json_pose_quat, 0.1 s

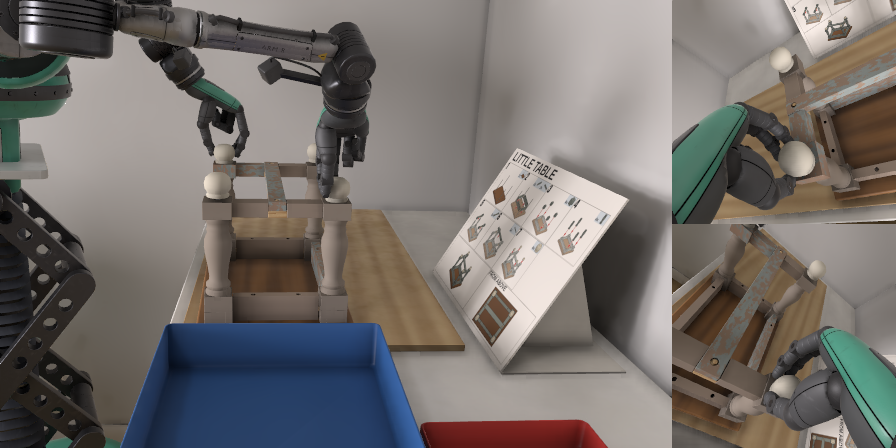R 439 -434 247, 0 0 -100, 39 92 0, 21, tips 20 30 123, 23 61 124, 6 71 125, -10 43 56, -22 42 51. L 376 -98 248, 0 0 -100, -100 7 0, 23, tips 9 -29 123, 25 -71 126, 6 -62 123, -10 -42 56, -22 -41 51. Base. Camera 24 -1293 459, 43 86 -27, 90 -44 4
{"right": {"position": [0.439, -0.434, 0.247], "rotation": [0.001, -0.198, -0.980, 0.002], "gripper": 0.021, "thumb": [0.020, 0.030, 0.123], "index": [0.023, 0.061, 0.124], "middle": [0.006, 0.071, 0.125], "ring": [-0.010, 0.043, 0.056], "little": [-0.022, 0.042, 0.051]}, "left": {"position": [0.376, -0.098, 0.248], "rotation": [0.003, -0.680, 0.733, 0.001], "gripper": 0.023, "thumb": [0.009, -0.029, 0.123], "index": [0.025, -0.071, 0.126], "middle": [0.006, -0.062, 0.123], "ring": [-0.010, -0.042, 0.056], "little": [-0.022, -0.041, 0.051]}, "base": [0.000, 0.000, 0.000]}

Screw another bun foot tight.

{"right": {"position": [0.441, -0.435, 0.248], "rotation": [-0.001, -0.191, -0.982, -0.001], "index": [0.023, 0.062, 0.124], "middle": [0.006, 0.072, 0.125], "ring": [-0.010, 0.042, 0.056], "little": [-0.021, 0.041, 0.052]}, "left": {"position": [0.376, -0.099, 0.248], "rotation": [0.001, -0.687, 0.726, 0.001], "gripper": 0.024, "thumb": [0.009, -0.028, 0.123], "index": [0.025, -0.072, 0.126], "middle": [0.006, -0.063, 0.123], "ring": [-0.010, -0.041, 0.057], "little": [-0.021, -0.041, 0.051]}}
